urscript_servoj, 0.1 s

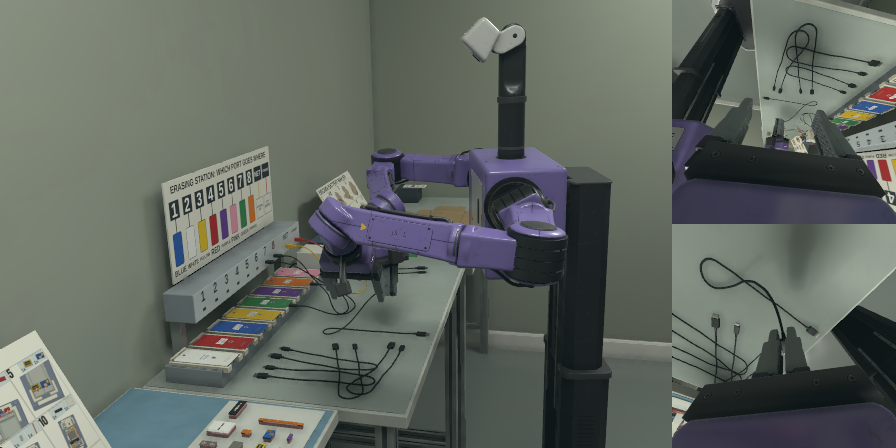R joints 93 27 81 122 -62 -98 -1, 343 -20 120, 0 1 -100, -82 -57 0, 11. L joints 153 89 34 110 -17 -110 -44, 398 330 241, -12 -56 -82, 98 -21 0, 84. Torso joints 832. Base. Camera 316 1574 691, 9 -97 -24, -100 -8 -5
servoj([1.6247, 0.4779, 1.4061, 2.1327, -1.0866, -1.7062, -0.0091]) # right
rq_move(226) # right
servoj([2.6619, 1.5553, 0.5966, 1.9191, -0.2940, -1.9155, -0.7745]) # left
rq_move(27) # left
set_torso([0.832])
set_base([0.000, 0.000, 0.0000])

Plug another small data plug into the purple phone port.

servoj([1.6759, 0.5596, 1.3531, 2.1012, -1.0713, -1.6619, 0.2515]) # right
rq_move(255) # right
servoj([2.6647, 1.5521, 0.5990, 1.9176, -0.2876, -1.9205, -0.7693]) # left
set_torso([0.830])
set_base([0.000, 0.000, 0.0004])
